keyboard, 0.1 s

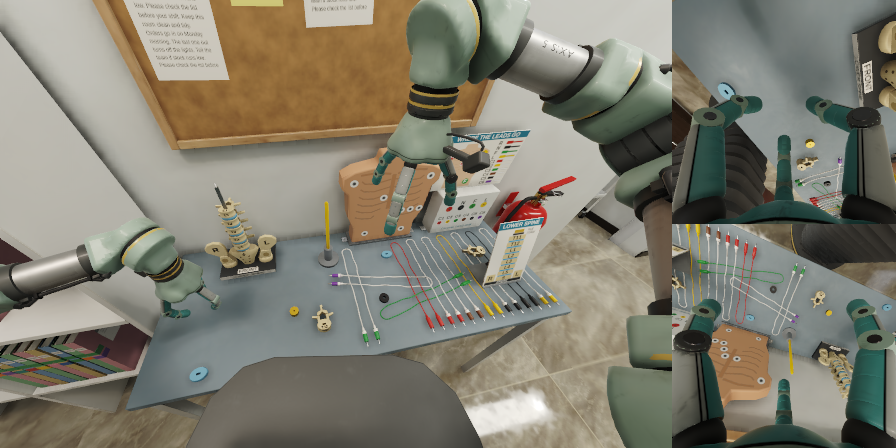R 126 251 326, 0 100 0, -100 0 -2, 142, tips 0 -82 147, 71 41 147, -71 41 147. L -344 537 275, -1 100 5, -28 -5 96, 58, tips 0 37 146, 31 -18 147, -33 -19 146. Base. Camera 1470, 0 69 72, 100 0 0

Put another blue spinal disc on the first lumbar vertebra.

L> a4 f16 s20 e6 x1
